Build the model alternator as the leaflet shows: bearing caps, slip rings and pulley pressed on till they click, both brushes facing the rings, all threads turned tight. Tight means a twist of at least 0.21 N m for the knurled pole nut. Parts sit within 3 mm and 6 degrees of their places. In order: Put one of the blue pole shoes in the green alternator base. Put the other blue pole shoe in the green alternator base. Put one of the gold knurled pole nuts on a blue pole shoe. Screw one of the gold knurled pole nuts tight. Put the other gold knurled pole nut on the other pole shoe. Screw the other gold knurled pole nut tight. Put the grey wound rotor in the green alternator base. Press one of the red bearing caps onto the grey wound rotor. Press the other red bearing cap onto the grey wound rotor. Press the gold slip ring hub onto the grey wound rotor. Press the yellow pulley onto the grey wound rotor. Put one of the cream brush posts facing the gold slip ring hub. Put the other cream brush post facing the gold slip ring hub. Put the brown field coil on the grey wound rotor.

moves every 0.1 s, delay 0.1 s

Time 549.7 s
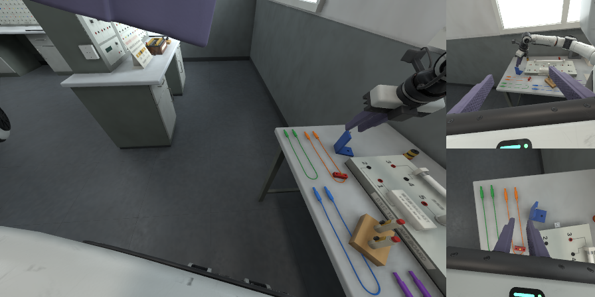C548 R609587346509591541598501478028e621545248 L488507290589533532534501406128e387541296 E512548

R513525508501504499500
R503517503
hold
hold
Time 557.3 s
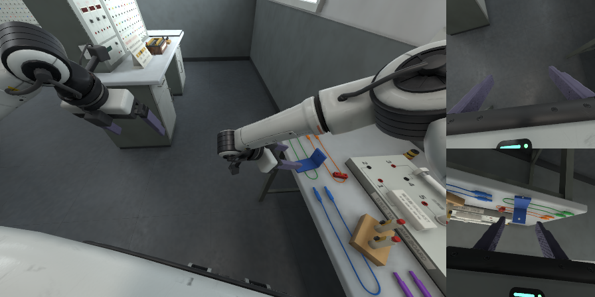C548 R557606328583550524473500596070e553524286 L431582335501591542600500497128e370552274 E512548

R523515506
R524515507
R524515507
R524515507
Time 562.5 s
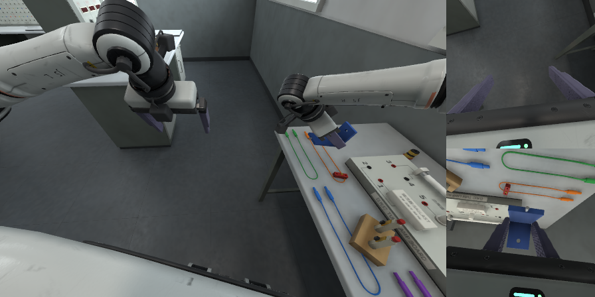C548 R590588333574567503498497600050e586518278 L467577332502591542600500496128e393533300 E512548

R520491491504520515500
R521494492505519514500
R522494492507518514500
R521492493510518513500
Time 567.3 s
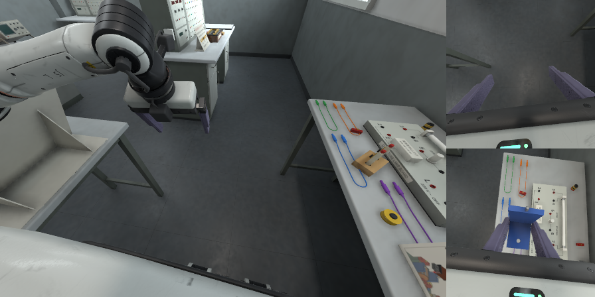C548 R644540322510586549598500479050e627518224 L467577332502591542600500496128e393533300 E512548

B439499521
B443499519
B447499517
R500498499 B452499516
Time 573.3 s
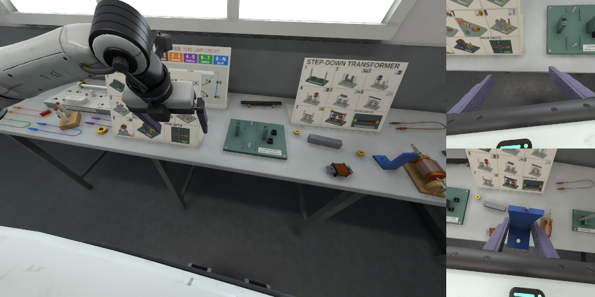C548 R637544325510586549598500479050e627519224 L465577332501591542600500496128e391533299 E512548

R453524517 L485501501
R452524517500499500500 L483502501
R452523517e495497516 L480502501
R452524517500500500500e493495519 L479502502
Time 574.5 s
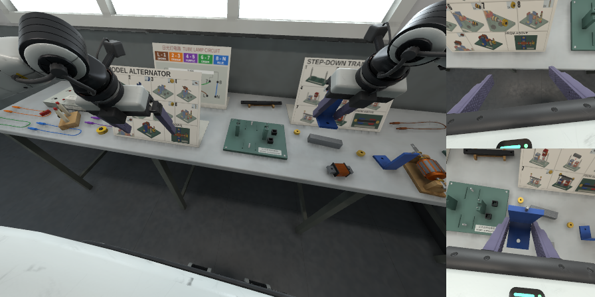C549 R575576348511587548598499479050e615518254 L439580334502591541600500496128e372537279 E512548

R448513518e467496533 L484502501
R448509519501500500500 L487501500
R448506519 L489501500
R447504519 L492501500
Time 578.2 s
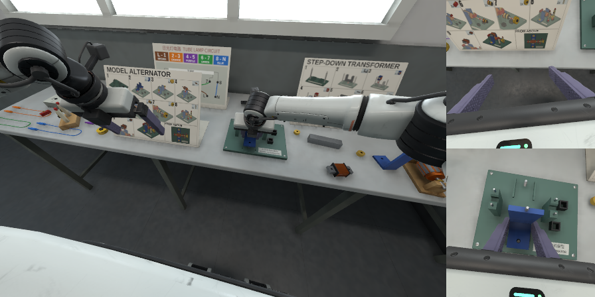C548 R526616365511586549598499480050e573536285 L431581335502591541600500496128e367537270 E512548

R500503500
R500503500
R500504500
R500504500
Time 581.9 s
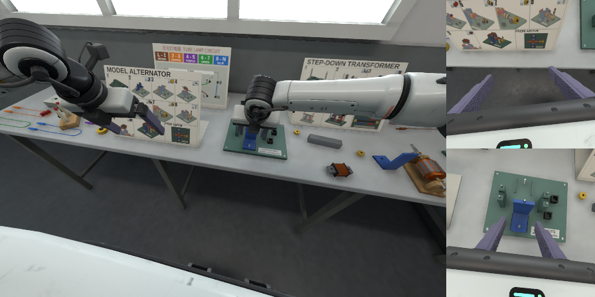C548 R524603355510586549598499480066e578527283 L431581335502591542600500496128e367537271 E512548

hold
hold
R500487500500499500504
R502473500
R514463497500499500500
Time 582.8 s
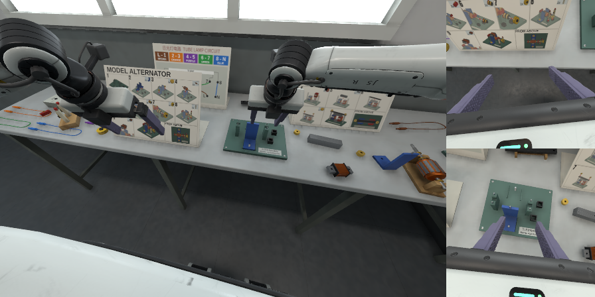C548 R535586352509586550599499484070e590518276 L431581335502591542600500496128e367537271 E512548

R560499486499498500500
R560500486499498500500
R560500486500498500500e536505461
R560501486500498500500e532504459
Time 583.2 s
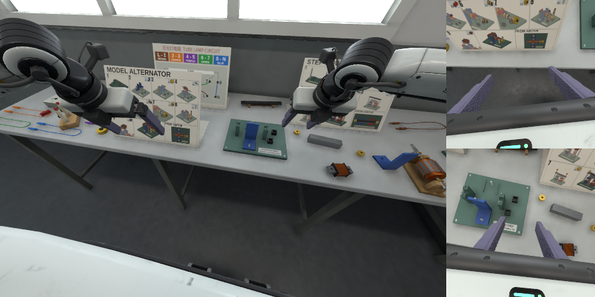C548 R561585346507587549599500487070e610521261 L431581335502591541600500496128e367537270 E512548

R559500486499498500500
R560500486
R560500487499499500500
R560500487500498500500
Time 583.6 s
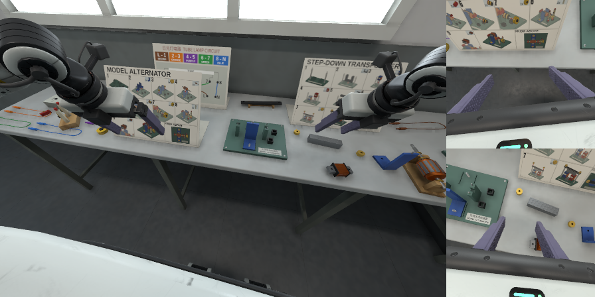C548 R587585340505587549599500490070e623524243 L431581335502591541600500496128e367537270 E512548

R559500486500498500500
R560501486499498499500
R560501486499498499500
R560500486500498500500e505504479
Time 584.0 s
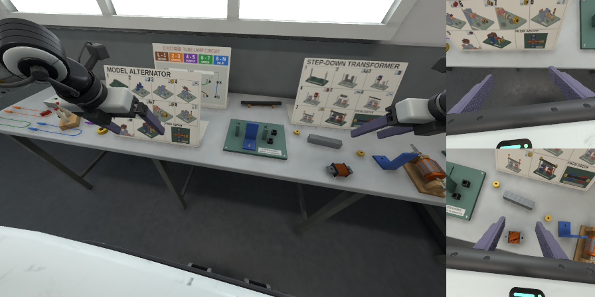C548 R614585334503587549600500493070e629529228 L431581335502591542600500496128e367537270 E512548

R559500486500498500500
R559500486
R559502486499498499500
R558506487499498499500
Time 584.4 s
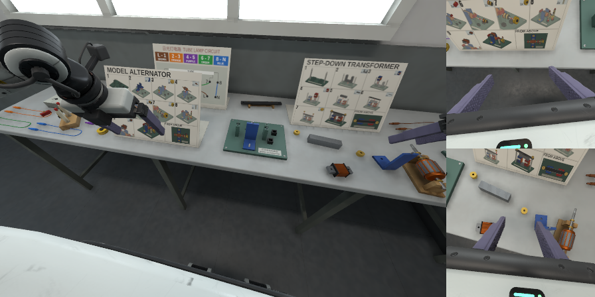C548 R640586328502587549600500496070e630532220 L431582335502591542600500496128e367538270 E512548

R551513488500498500500
R533521493500498500500
R515525497
R504517500
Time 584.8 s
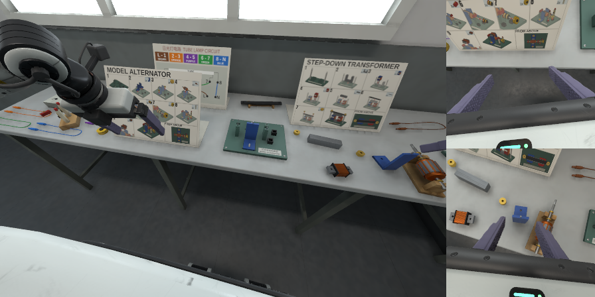C548 R660591323499587549600501499070e630534222 L431582335502591542600500496128e367537270 E512548

R500505500500500499500
hold
hold
R497509504500501500500
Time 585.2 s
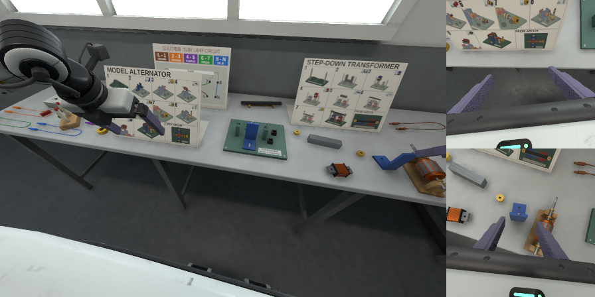C548 R661595323500588548600500500070e630535222 L431582335502591542600500496128e367538270 E512548

R494517509
R494522512500501500500
R498523513
R500524513e496504516
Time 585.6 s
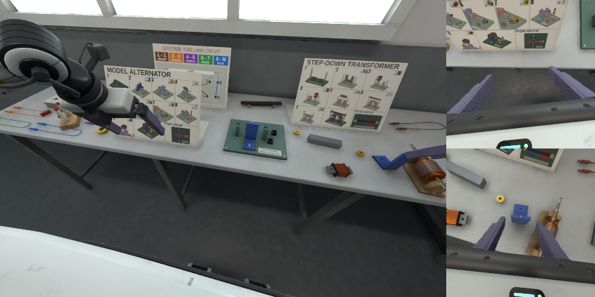C548 R660601326501588548600500499070e630537224 L431582335502591541600500496128e367537270 E512548

R500523513e496505517
R500519512e496505514
R500514509e497505511
R501508504e498502505
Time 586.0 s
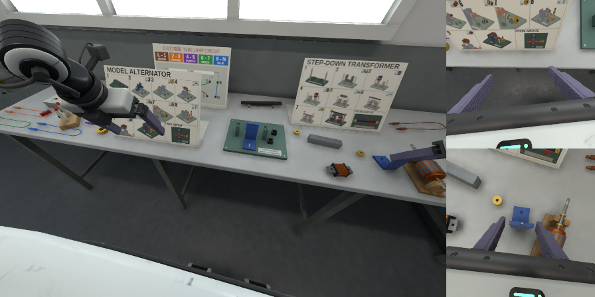C549 R660611331501588548600500498070e628539232 L431582335502591541600500496128e367537270 E512548

hold
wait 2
R500500500500500500460
hold
hold
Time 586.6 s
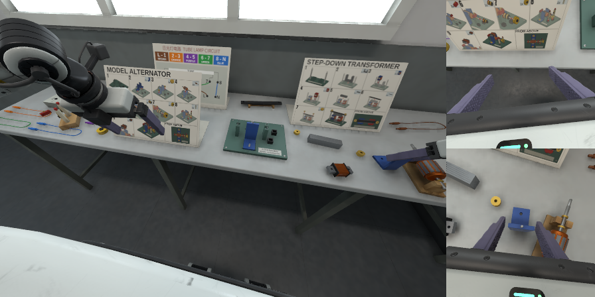C548 R660613332501588548600500498070e628539233 L431581335502591542600500496128e367537271 E512548

hold
hold
hold
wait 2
R500486500
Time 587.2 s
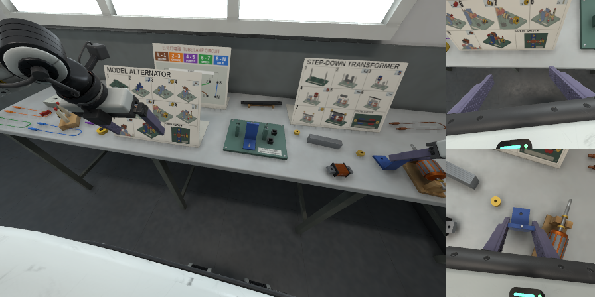C548 R660613332501588548600500498050e628539233 L431581335502591541600500496128e367537271 E512548

R500471500
R500452502501501500500
R499442500501502500500
R497438501501502500500
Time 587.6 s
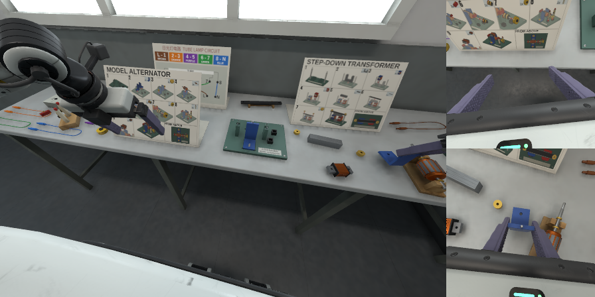C549 R660606332501588548600500498050e628536232 L431581335501591541600500496128e366537270 E512548

R492441502501503500500
R478450507501505500500
R462463511501506500500
R450479514501506500500e498487501
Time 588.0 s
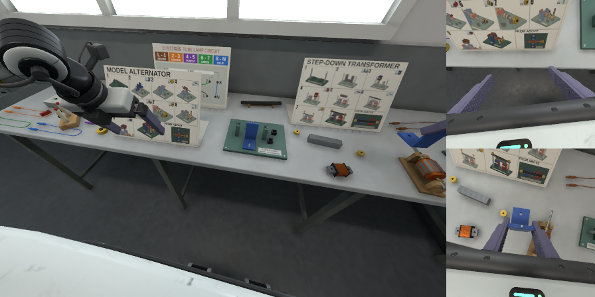C549 R655579333504588548600500492050e628528231 L431581335502591541600500496128e366537271 E512548

R446491515501506500500e497489505
R444497515500507500500e495492510
R443498515500507501500e493492515
R443498516501506501500e490488520
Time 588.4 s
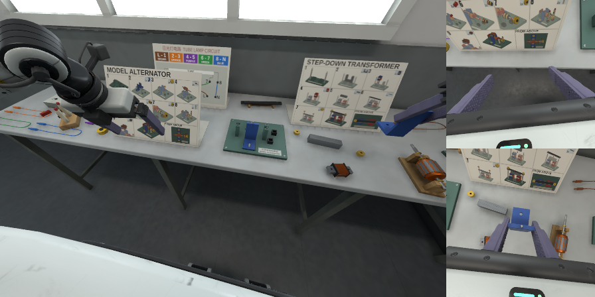C548 R633574340509588547598499482050e626524233 L431582335501591541600500496128e366537271 E512548

R444498515501506501500
R444497515501507501500
R444497515500507501500
R444496515500507500500
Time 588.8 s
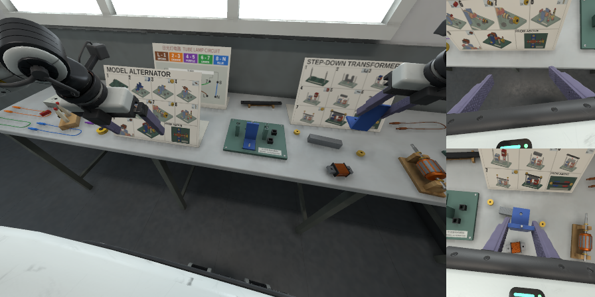C549 R608573346513587547596500472050e621519243 L431581335501591541600500496128e367537271 E512548

R444494515501507500500
R445492514501508500500e469486533
R447492514501508501500e465485532
R456493512501506500500
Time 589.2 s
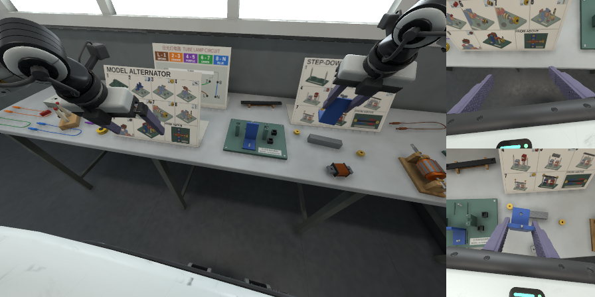C549 R584572353519588545592500462050e609513258 L431581335501591541600500496128e367537271 E512548

R467494508501504500500
R483496504501502500500
R495498501
hold
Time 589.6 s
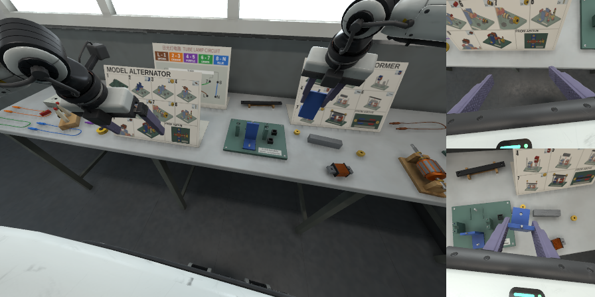C549 R569570357522587544589500455050e598510267 L431581335502591541600500496128e367537270 E512548

R500498499500500500500
hold
B501500501
B509500509
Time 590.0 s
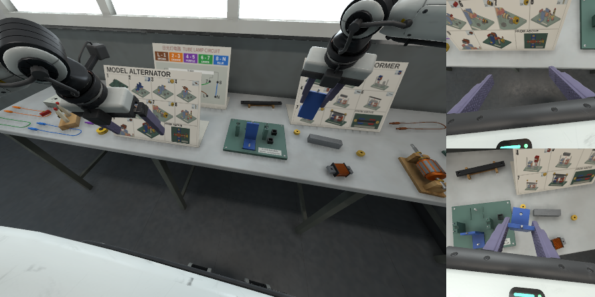C549 R569570357521588543589500455050e598510267 L431581335502591541600500496128e367537270 E512548

B523500524
R499500502 L499501501 B538501541
B549503553
R498500502 B555503559
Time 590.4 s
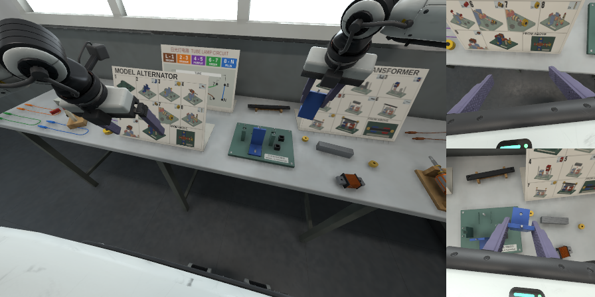C548 R569569357521587544589501455050e598510267 L431581335501591542600500496128e366538271 E512548

B554503558
B548502552
B537502540
B522501524
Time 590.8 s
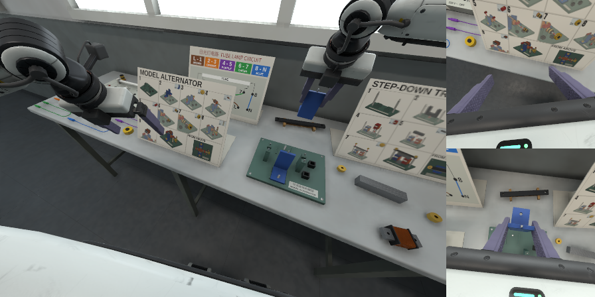C549 R569570357521588543589500455050e597510271 L431581334502591541600500496128e366537270 E512548

R501496497
R502496496 L501498498
hold
hold
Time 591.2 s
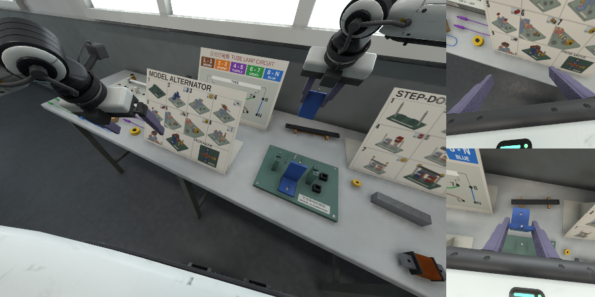C549 R569570357522587543589500455050e598510267 L431581335502591541600500496128e367537270 E512548

hold
R499499500500501500500
R500498499
hold
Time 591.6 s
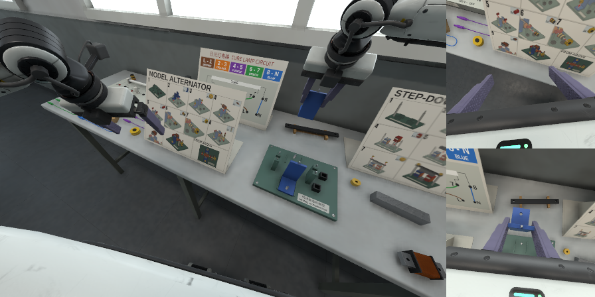C549 R569570357522588543589500454050e598510267 L431581335502591541600500496128e367537271 E512548

hold
hold
R497500489
R494502478
R492504466
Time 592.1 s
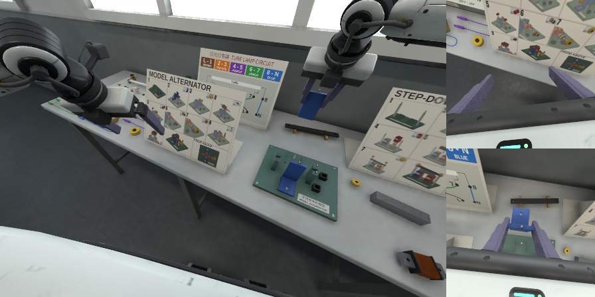C549 R569570355522588543589500454050e599510266 L431581335502591541600500496128e367537270 E512548

R490508459
R490517459
R491527464
R495538477e506510499
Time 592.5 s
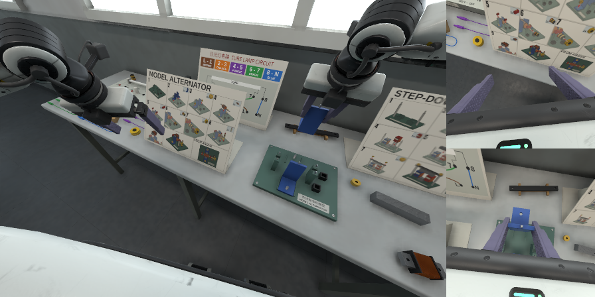C548 R565574339522587544589501454050e606510260 L431581335502591541600500496128e367537271 E512548

R498545490e501514506
R499542497
R499535499
R499525499
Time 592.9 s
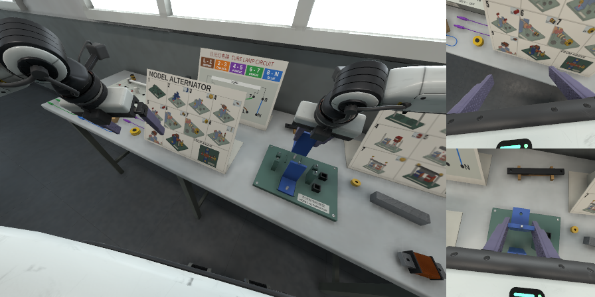C549 R564593333522587543589500454050e608516261 L431581335502591541600500496128e367537270 E512548

R499518499
R500509500
R500501500
hold
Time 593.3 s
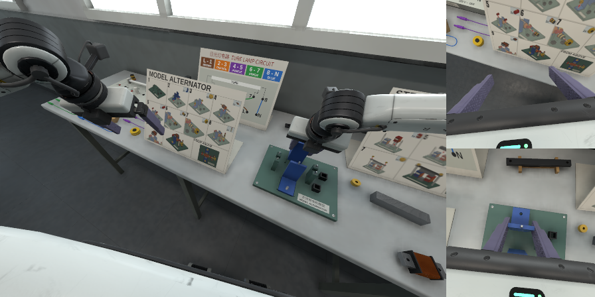C549 R564602333522588543589500454050e607520263 L431581335502591541600500496128e367537270 E512548

hold
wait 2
R500499500
R501501499500500499500
R502503499
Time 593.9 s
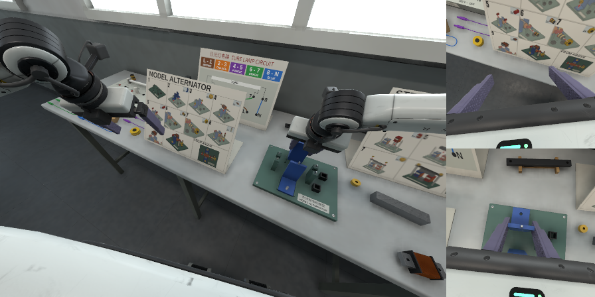C549 R563602333522588543589500454050e607520263 L431581335502591541600500496128e367537271 E512548

R501503499
R501503499
R500502499
R500502500
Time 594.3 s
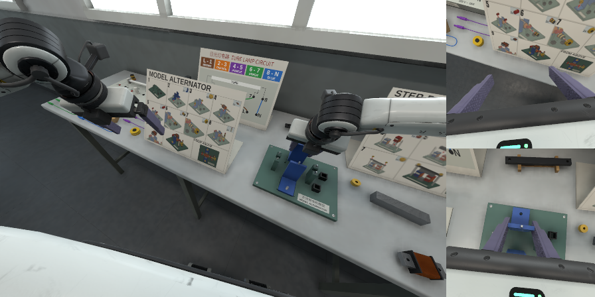C549 R564603333522588543589500454050e607521263 L431581335502591541600500496128e367537270 E512548

R500502500
R500503500
R500504500
R500506500
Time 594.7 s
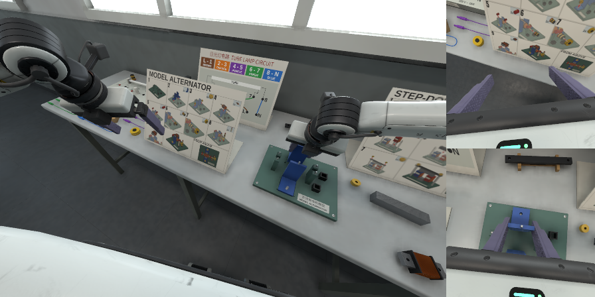C548 R564605333522588543589500454050e607522263 L431581335502591541600500496128e367537271 E512548

R500504500
R500503500
R500503500
R500503500
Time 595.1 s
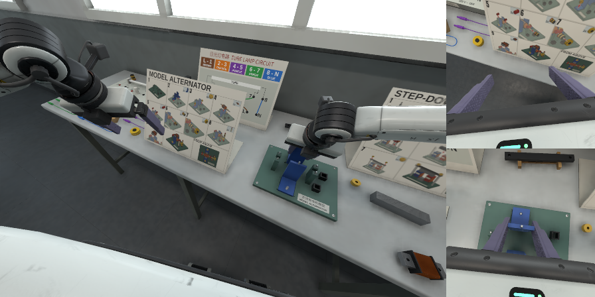C548 R564608333522588543589500454050e607523264 L431581335502591541600500496128e367537271 E512548

R500503500
R500504500e499499501
R500504500
R500504500
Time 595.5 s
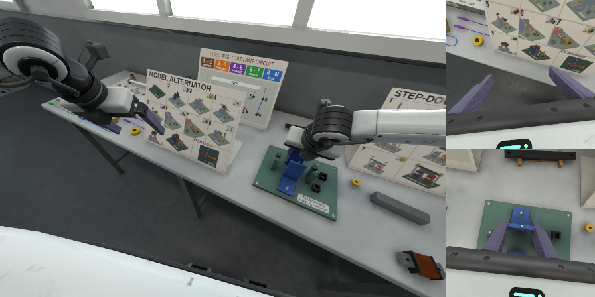C549 R564610333522588543589500454050e607524264 L431581335502591542600500496128e367537271 E512548

R500506500
R500499500
hold
hold
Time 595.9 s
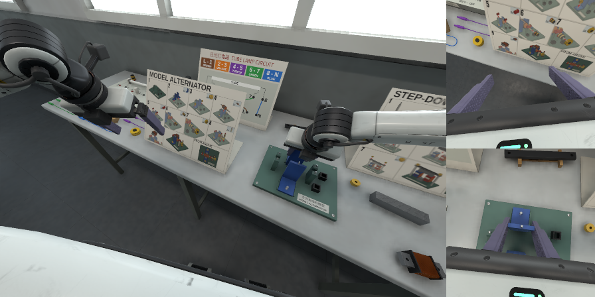C548 R564610333522588543589500454050e607524265 L431581335502591542600500496128e367538271 E512548

hold
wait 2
R500500500500500500516
hold
hold
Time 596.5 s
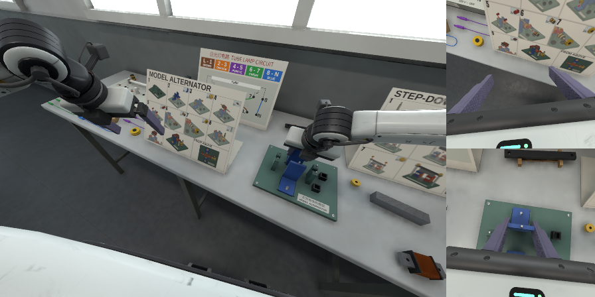C549 R564610333522588543589500454050e607524264 L431581335502591541600500496128e367537271 E512548

hold
R499498498
R497489494
R495478489
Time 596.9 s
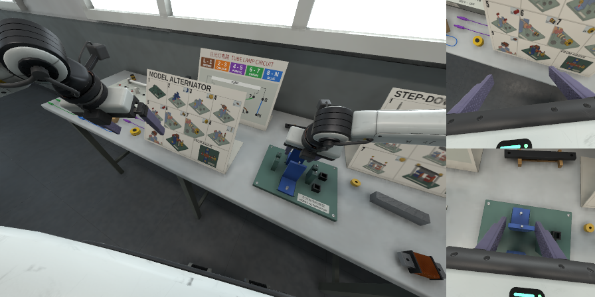C548 R564609333522588543589500454066e607524264 L431581335502591542600500496128e367537271 E512548

R492469484
R491466483
R492470485e501482492
R495478489e500485494
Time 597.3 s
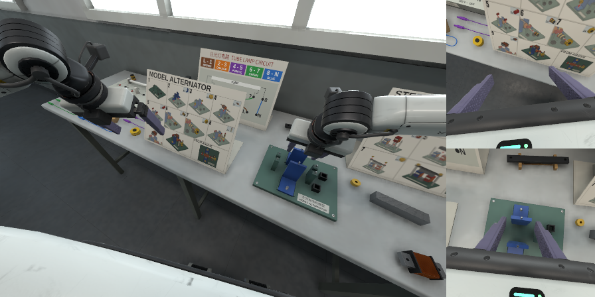C548 R561597327522587543589500454066e608518261 L431581335502591541600500496128e367537271 E512548

R498489494
hold
hold
hold
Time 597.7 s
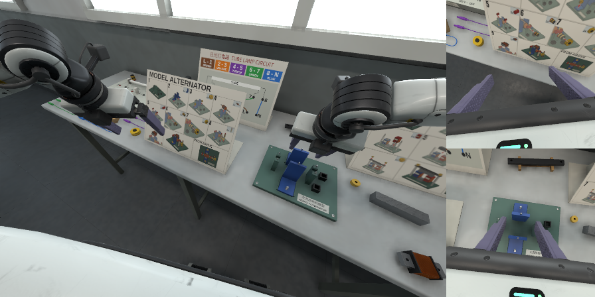C548 R560591324522588543589500454066e608514260 L431582335502591541600500496128e367538270 E512548

R505491499497496501480
R512483497493491503500
R529486495491488504500
R547494492491486503500
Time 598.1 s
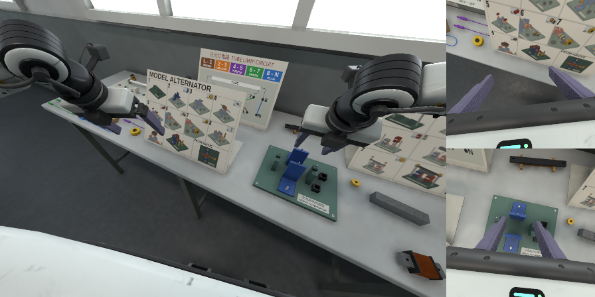C548 R563587323516591539593500462066e612514256 L431582335502591542600500496128e367538270 E512548

R557498492494486500500
R559498493498486497500
R560498493499486495500e519513459
R561498493498486494500e513510465
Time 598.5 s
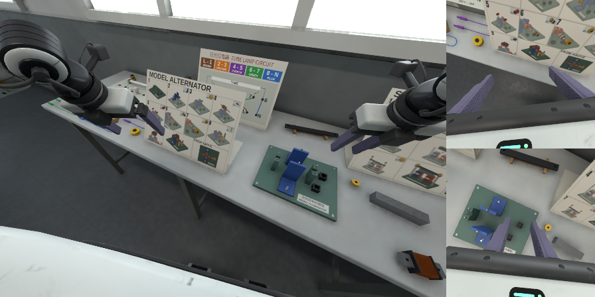C548 R585586320509593535598498480046e624520237 L431582335502591542600500496128e367538270 E512548

R559503491492486495500
R555511490486487496500
R540530491483490499500
R524549493484493502500
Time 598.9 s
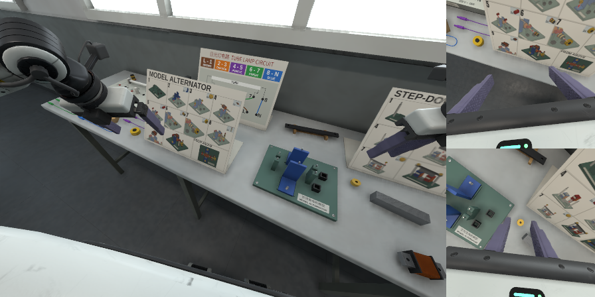C548 R613589316508597523600491503046e628524227 L431581335502591542600500496128e367537271 E512548

R511558495486495503500
R503556496489497503500e493510526
R499546498492499503500
R499533499495499502500
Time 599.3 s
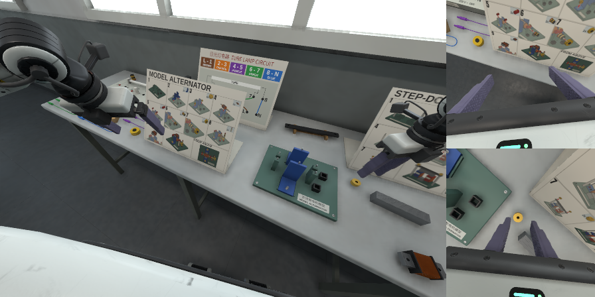C549 R617613313502600504599498511046e626528237 L431581335502591542600500496128e367537271 E512548

R499518499497499501500
hold
R500499500
hold
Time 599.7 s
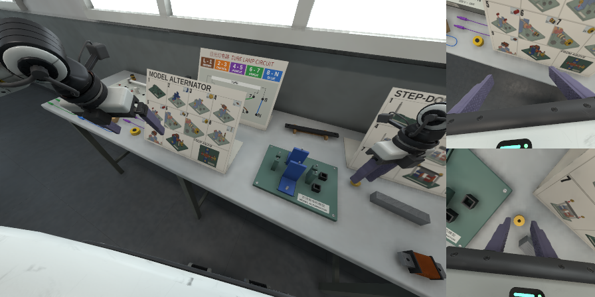C548 R616619313500600499599500512046e624531242 L431581335502591542600500496128e367537271 E512548

hold
R500500500
R499504500
R497511501
R497515501501500500500
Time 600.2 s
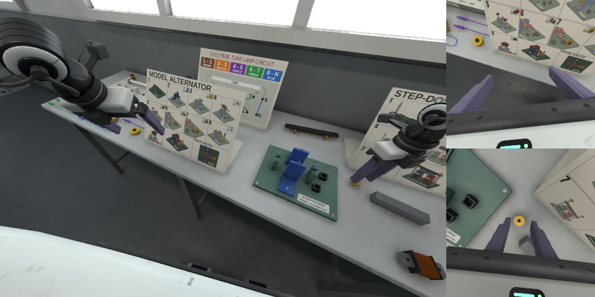C548 R616620313500600500599500512046e624531242 L431581335502591542600500496128e367537271 E512548

R498514500
R499510500
R500504500
hold
